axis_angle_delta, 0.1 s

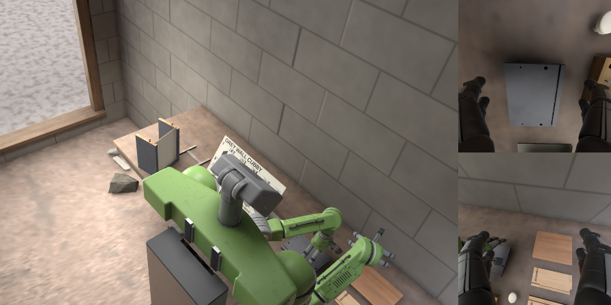R 597 -226 1078, 70 13 -71, 18 -98 0, 126, tips 18 -81 143, 18 81 143, -18 81 143, -18 -80 143. L 559 -53 862, 0 0 -100, -100 3 0, 126, tips 18 85 139, 18 -85 140, -18 -85 140, -18 85 140. Base. Camera -475 -466 2340, 53 52 -67, 75 -66 8

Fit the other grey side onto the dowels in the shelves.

right position: 0.0 0.0 0.0; thumb: 0.0 0.0 0.1; index: 0.0 0.0 0.0; middle: 0.0 0.0 0.0; ring: 0.0 0.0 0.0
left position: 0.0 0.0 -2.7; rotation: -0.67 0.08 -0.74 0.7; index: 0.0 0.0 0.0; middle: 0.0 0.0 0.0; ring: 0.0 0.0 0.0
